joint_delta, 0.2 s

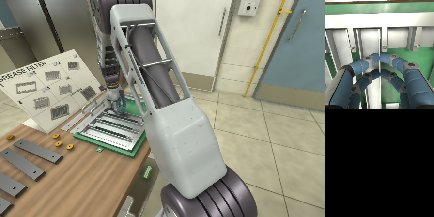R joints 17 43 92 0 46 51, 875 -175 30, -1 0 -100, 37 -93 -1, 0, tips 19 -6 145, 18 7 145, -18 7 146, -18 -7 146. Torso joints 392. Base. Camera 277 126 535, 53 -58 -62, -74 -67 0

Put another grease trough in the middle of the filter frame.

R500500500500501500500t500499499i500501499m500501499r500499500 B500500500
